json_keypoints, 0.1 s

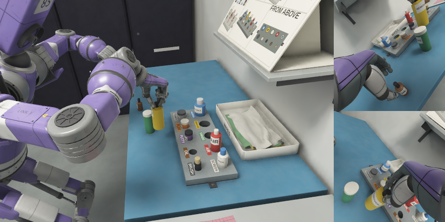R 522 -12 176, 4 3 -100, 88 48 5, 8, tips 15 29 125, 24 55 125, 6 51 125, -10 42 56. L 441 255 87, 10 -4 -99, -92 39 -11, 48, tips 15 -15 125, 24 -78 126, 7 -79 126, -10 -40 66. Base. Camera 501 -762 597, 6 85 -52, 99 -12 -8
{"right": {"points": [516.8, -15.4, 295.9, 509.2, -18.8, 175.3, 534.1, -5.2, 176.7], "thumb": [14.5, 29.4, 124.6], "index": [23.8, 54.8, 125.4], "middle": [5.7, 50.8, 124.8], "ring": [-9.8, 42.3, 55.8]}, "left": {"points": [428.8, 260.2, 206.6, 410.2, 268.0, 83.6, 472.4, 241.9, 91.3], "thumb": [14.7, -15.4, 124.7], "index": [23.8, -78.2, 125.6], "middle": [6.7, -78.6, 125.7], "ring": [-9.9, -39.9, 65.6]}, "base": [0.0, 0.0, 0.000]}

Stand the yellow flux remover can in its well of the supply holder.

{"right": {"points": [540.1, -14.0, 299.4, 536.8, -15.1, 179.0, 554.4, -5.6, 180.1], "thumb": [16.4, 44.7, 120.2], "index": [21.0, 43.7, 121.2], "middle": [5.5, 46.8, 122.6], "ring": [-9.8, 42.0, 56.5]}, "left": {"points": [428.7, 260.3, 206.6, 410.1, 268.1, 83.5, 472.4, 241.8, 91.3], "thumb": [14.8, -15.2, 124.7], "index": [23.8, -78.4, 125.6], "ring": [-9.9, -39.9, 65.7]}}
